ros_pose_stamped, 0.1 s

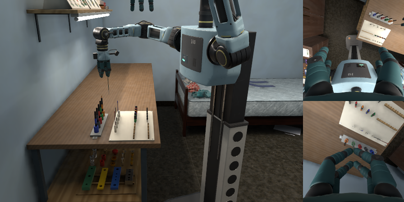R 451 -373 272, -1 0 -100, -13 99 1, 0, tips 19 -8 131, 19 7 131, -19 6 131, -19 -7 131. L 348 17 620, 0 0 -100, 0 -100 0, 112, tips 19 66 131, 19 -66 131, -19 -66 131, -19 66 131. Base. Camera 635 983 614, -30 -89 -35, -95 32 0
right_pose: {position: {x: 0.4514, y: -0.3731, z: 0.2722}, orientation: {x: 0.067, y: -0.998, z: -0.003, w: 0.004}}
right_gripper: {position: 0.0000}
right_thumb: {thumb_x: 0.0186, thumb_y: -0.0084, thumb_z: 0.1308}
right_index: {index_x: 0.0186, index_y: 0.0075, index_z: 0.1311}
right_middle: {middle_x: -0.0186, middle_y: 0.0060, middle_z: 0.1309}
right_ring: {ring_x: -0.0186, ring_y: -0.0066, ring_z: 0.1307}
left_pose: {position: {x: 0.3480, y: 0.0170, z: 0.6196}, orientation: {x: -1.000, y: 0.000, z: 0.000, w: 0.001}}
left_gripper: {position: 0.1117}
left_thumb: {thumb_x: 0.0186, thumb_y: 0.0661, thumb_z: 0.1310}
left_index: {index_x: 0.0186, index_y: -0.0661, index_z: 0.1310}
left_middle: {middle_x: -0.0186, middle_y: -0.0661, middle_z: 0.1310}
left_ring: {ring_x: -0.0186, ring_y: 0.0661, ring_z: 0.1310}
base: {forward: 0.0000, left: 0.0000, turn_left: 0.000}

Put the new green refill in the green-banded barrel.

right_pose: {position: {x: 0.5034, y: -0.3658, z: 0.2591}, orientation: {x: 0.066, y: -0.998, z: 0.000, w: 0.001}}
right_thumb: {thumb_x: 0.0186, thumb_y: -0.0045, thumb_z: 0.1293}
right_index: {index_x: 0.0186, index_y: 0.0014, index_z: 0.1287}
right_middle: {middle_x: -0.0186, middle_y: 0.0005, middle_z: 0.1286}
right_ring: {ring_x: -0.0186, ring_y: -0.0011, ring_z: 0.1284}
left_pose: {position: {x: 0.3487, y: 0.0172, z: 0.6196}, orientation: {x: -1.000, y: 0.000, z: 0.001, w: 0.001}}
